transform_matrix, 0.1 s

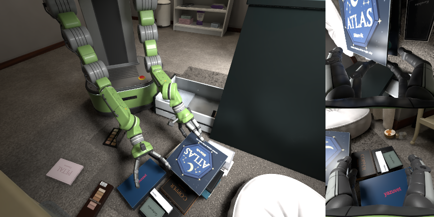R 732 48 128, 83 20 -52, 24 -97 0, 126, tips 18 -74 147, 18 74 147, -18 74 147, -18 -69 149. L 614 289 162, 54 33 -77, -75 -22 -62, 122, tips 19 49 146, 18 -89 139, -18 -17 149, -18 19 147. Camera 1030 16 783, -71 20 -67, 28 96 -2
right matrix: 0.500 0.241 0.832 0.732 0.128 -0.970 0.205 0.048 0.857 0.004 -0.516 0.128; gripper: 0.126; thumb: 0.018 -0.074 0.147; index: 0.018 0.074 0.147; middle: -0.018 0.074 0.147; ring: -0.018 -0.069 0.149
left matrix: 0.373 -0.753 0.542 0.614 -0.919 -0.219 0.328 0.289 -0.128 -0.621 -0.773 0.162; gripper: 0.122; thumb: 0.019 0.049 0.146; index: 0.018 -0.089 0.139; middle: -0.018 -0.017 0.149; ring: -0.018 0.019 0.147

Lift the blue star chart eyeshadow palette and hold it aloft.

right matrix: 0.500 0.239 0.833 0.731 0.113 -0.971 0.210 0.054 0.859 -0.011 -0.512 0.132; ring: -0.018 -0.095 0.135
left matrix: 0.359 -0.754 0.550 0.615 -0.924 -0.203 0.325 0.282 -0.133 -0.625 -0.769 0.163; middle: -0.018 -0.014 0.145
